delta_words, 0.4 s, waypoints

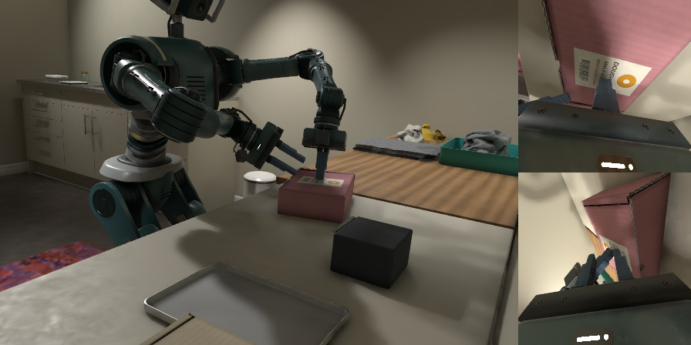R 109 242 1069, 88 46 -8, -43 87 26, 32. L 176 273 1093, -9 95 -30, 96 -1 -30, 0. Base. Camera 1157, 1 24 97, 100 -5 0

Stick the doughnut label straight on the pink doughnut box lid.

R right 16 up 28 near 64 tipaway 7 cw 8 tipleft 2 open 8 L left 11 up 3 away 3 tipaway 0 open 4 B500500500
